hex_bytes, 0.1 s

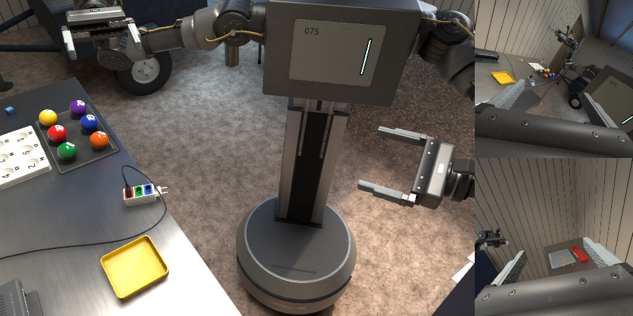R -253 353 672, 38 7 -92, -92 -6 -39, 110. L 252 486 503, -88 7 48, 43 -32 84, 110. Camera 1696, 0 69 72, 100 0 0

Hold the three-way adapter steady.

7F88038008008007FF0007F97FA802800800800000
